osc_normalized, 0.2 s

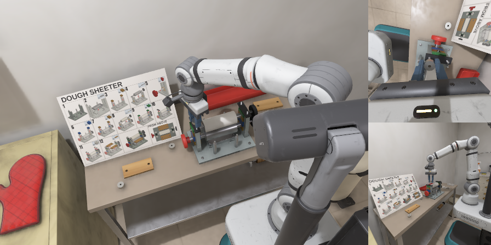R 408 219 953, 0 1 -100, 96 27 0, 25. Base. Camera -227 367 1697, 65 -11 -75, -28 -95 -10

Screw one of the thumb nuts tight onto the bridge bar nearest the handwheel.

[0.008, -0.018, -0.071, 0.003, 0.002, 0.010, 1.00, 0.000, 0.000, 0.000]
